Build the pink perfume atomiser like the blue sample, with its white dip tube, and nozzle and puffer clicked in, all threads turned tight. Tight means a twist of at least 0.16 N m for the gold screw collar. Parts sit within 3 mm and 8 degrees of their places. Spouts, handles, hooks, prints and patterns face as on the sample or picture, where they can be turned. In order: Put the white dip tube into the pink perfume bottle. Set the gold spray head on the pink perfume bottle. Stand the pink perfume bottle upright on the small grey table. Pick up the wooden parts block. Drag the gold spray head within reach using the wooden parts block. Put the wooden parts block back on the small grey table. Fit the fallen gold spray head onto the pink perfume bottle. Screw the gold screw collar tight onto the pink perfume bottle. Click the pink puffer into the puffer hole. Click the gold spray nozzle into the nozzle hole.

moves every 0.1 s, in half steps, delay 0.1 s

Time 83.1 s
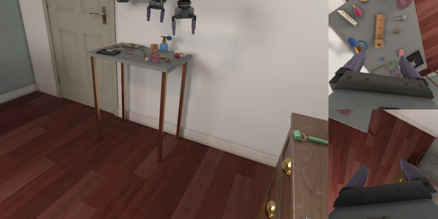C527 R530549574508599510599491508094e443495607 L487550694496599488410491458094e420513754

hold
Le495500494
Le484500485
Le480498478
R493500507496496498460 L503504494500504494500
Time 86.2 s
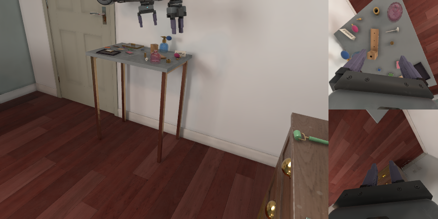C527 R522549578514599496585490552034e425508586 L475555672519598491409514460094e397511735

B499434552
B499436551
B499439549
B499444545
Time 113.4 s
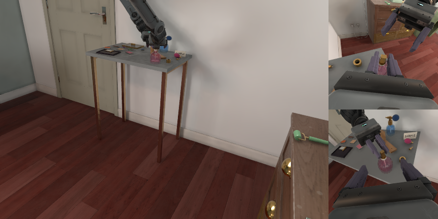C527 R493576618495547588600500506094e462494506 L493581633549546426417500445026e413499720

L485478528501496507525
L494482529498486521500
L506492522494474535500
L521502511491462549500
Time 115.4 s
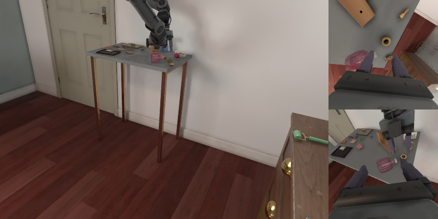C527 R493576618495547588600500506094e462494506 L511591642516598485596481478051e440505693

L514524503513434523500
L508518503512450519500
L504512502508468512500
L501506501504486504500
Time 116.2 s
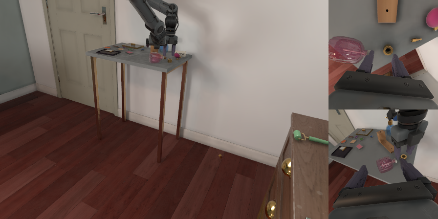C527 R493576618495547588600500506094e462494506 L514597643500600500595500531051e451504674

hold
hold
hold
hold
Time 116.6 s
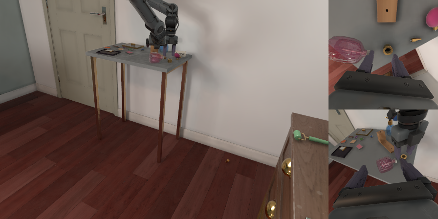C527 R493576618495547588600500506094e462494506 L514597643500600500595500531051e451504674

hold
hold
hold
hold
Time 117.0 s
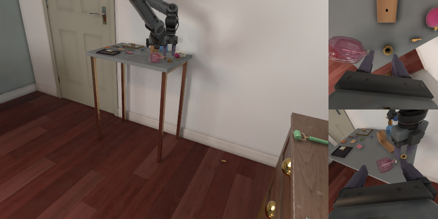C527 R493576618495547588600500506094e462494506 L514597643500600500595500531051e451504674

hold
hold
hold
hold
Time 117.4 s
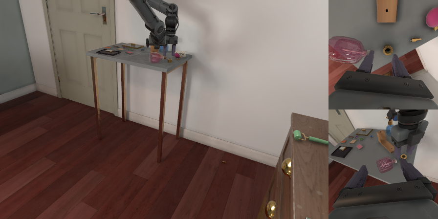C527 R493576618495547588600500506094e462494506 L514597643500600500595500531051e451504674

hold
hold
hold
hold
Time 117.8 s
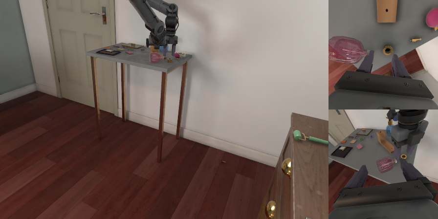C527 R493576618495547588600500506094e462494506 L514597643500600500595500531051e451504674

hold
hold
hold
hold
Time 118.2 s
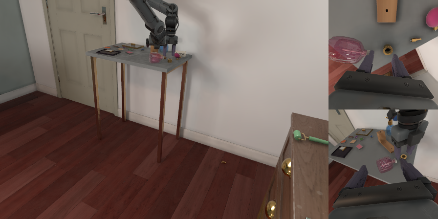C527 R493576618495547588600500506094e462494506 L514597643500600500595500531051e451504674

hold
hold
hold
hold
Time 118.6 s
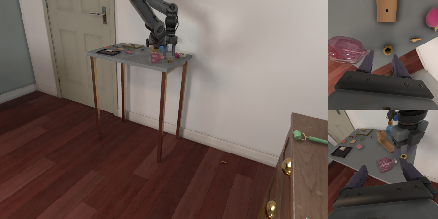C527 R493576618495547588600500506094e462494506 L514597643500600500595500531051e451504674

hold
hold
R529494487499514501500 L500480500500500500540
R562488473494532503500 L499458501500502500540
R587482461491542502500 L496442498497518503540
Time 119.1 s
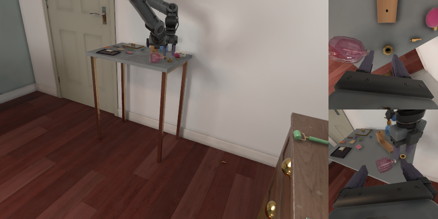C527 R495576617498547588600501502094e462494505 L514596643500600500595500531051e451503674

R598478456490548504500 L490436495495540507540
R601478454491550505500 L489436494494558508540e523462519
R597480455493550504500 L485440489491570508532e535436530
R600482452490552504500 L472448490490576509500e535428536
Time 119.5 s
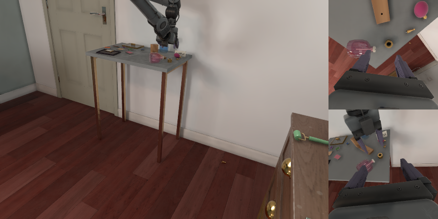C527 R516571607526554580594503467094e460492499 L513582642497600497600504504077e453499679

R601480451490552504500 L459462488490580509500e527438530
R601478448490552504500 L450484484488582511500e519450521
R597478446490552504500 L444504478485582511500e516456512
R581480456491542505500 L453528481483582511500e519458497
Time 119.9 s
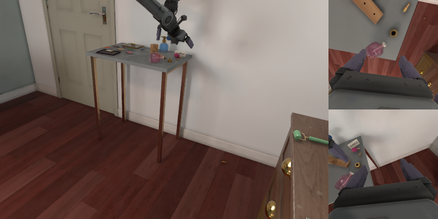C527 R538567596553560560574502432094e461491499 L505574639487599494584508446094e459485686

R558486469494530503500 L465548488481578509500e522468477
R531494483496518501500 L478548493484564506500
L485536495488546505500
R500500500 L492520497494526503500
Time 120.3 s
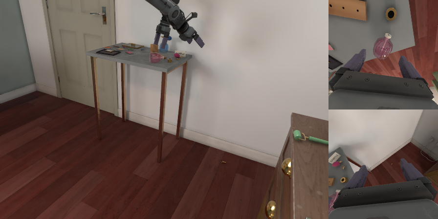C527 R552564588564564542555500417094e464490503 L496582636477597492540502409094e463479682

hold
hold
hold
hold
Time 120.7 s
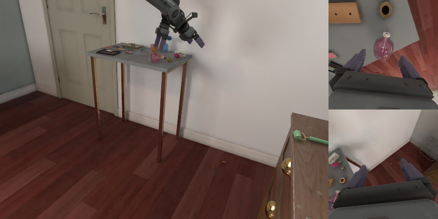C527 R552564588564564542555500416094e464490503 L495585636475597493530500404094e464480680

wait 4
L496516498
L492534497
L487546495
L487550495499500499500
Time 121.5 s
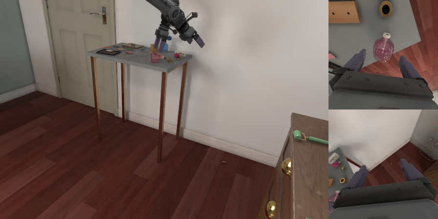C527 R552564588564564542555500416094e464490503 L494590635475597493530500405094e463484677

L487546498
L490538498
L492534497
L493530495
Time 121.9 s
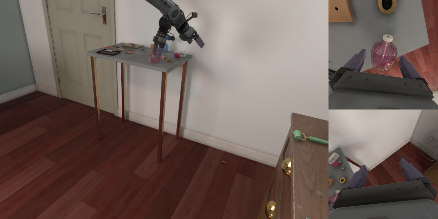C527 R552564588564564542555500416094e464490503 L492599635475597492530500405094e461489674

L493524498
L496516498
hold
L500502500
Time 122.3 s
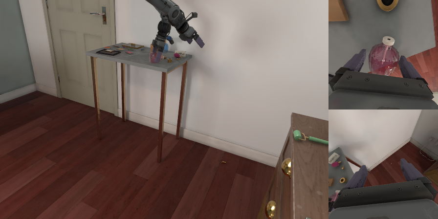C527 R552564588564564542555500416094e464490503 L491604634475597492530500405094e460491673

L499500501500500500472
L499500501
hold
hold
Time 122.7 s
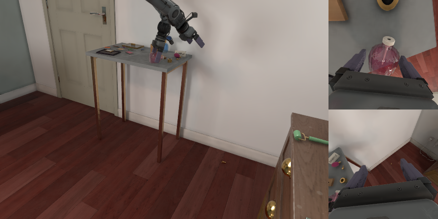C527 R552564588564564542555500416094e464490503 L490604634476597492530500405094e460491673

hold
hold
hold
L500500500500500500493
L500500500500500500504
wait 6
R471508510503486497500 L500478500
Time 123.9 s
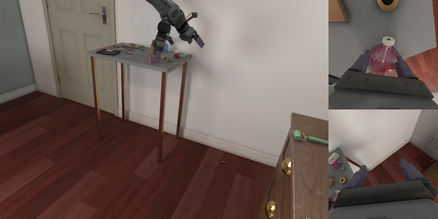C527 R552564588564564542555500416094e464490503 L490604634475597492530500405072e460491673

R440518523509472495500 L500458500499502499500
R414528527512462495500 L503450500496504490500
R401530534513454494500 L506452500493508477500
R394532535513452494500 L507462502486514464500
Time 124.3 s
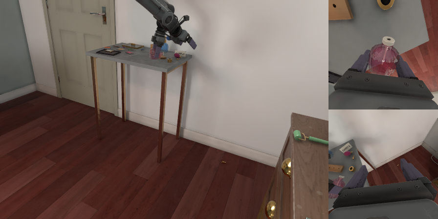C527 R537568593555559559573502431094e460491498 L491596634481598491527496404072e460487680

R392534533513452494500 L508474503482518454500
R392532533515450492500 L506484503481520447500
R391532532513450494500 L503488503484520444500e438496586
R391532532513452494500 L500490506487518444500e439500572
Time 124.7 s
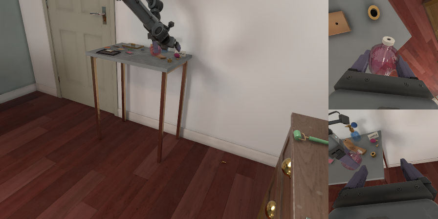C527 R513575601531549581593503463094e456495495 L492591635515597479508478403072e451484702

R397530529513454494500 L500494508491518443500e438508559
R417524522510462493500 L503500506493518442500
R444516513507474496500 L506502503496516442500
R473508506 L510506502500512441500
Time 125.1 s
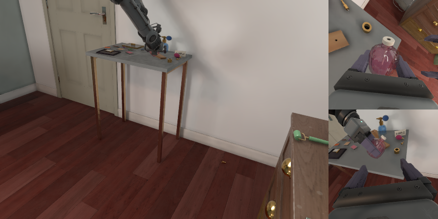C527 R492581607506541591600500494094e455498497 L492590636551580469484473405072e438485715

R493502501500496500500 L510508502503510438500
R500500500 L508508500506508438500
L508508500506506438500e481578441
L507512499506506441500e481582428
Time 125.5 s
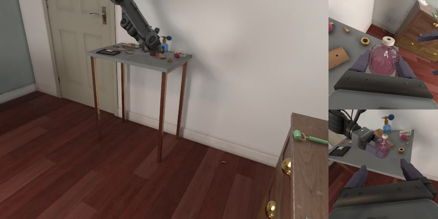C527 R490582607502540591600500498094e455499499 L494592636579551466468486406072e431498711

L506516497505506446500
L502522496503504468500
R501500499 L499526496
L503516500500500497500
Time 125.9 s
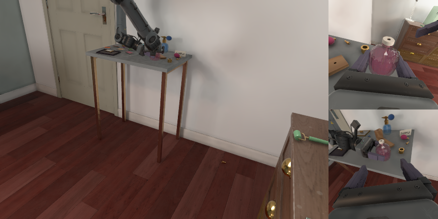C527 R490582607502541591600500497094e455499499 L495597636590526464463499407072e426514695

L500504500501500499500
hold
hold
hold
hold
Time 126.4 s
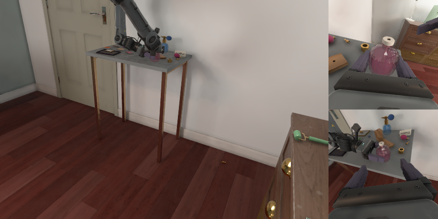C527 R490582607503541591600500497094e455499499 L495598636590526464463500407072e425515695

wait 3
L501504501
L500510500500500497500
L500512500
L500510497
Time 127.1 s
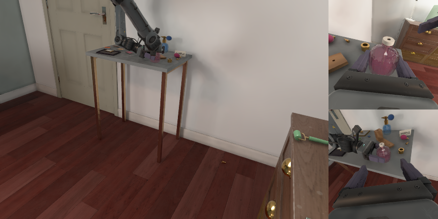C527 R490582607503541591600500497094e455499499 L495600636590525464463501407072e425516693

L500504500
L501502501
hold
L500500500
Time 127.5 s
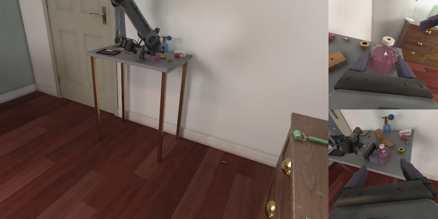C527 R490582607503541591600500497094e455499499 L495601636590525464463500407072e424517692

hold
hold
hold
L500502500501500499522
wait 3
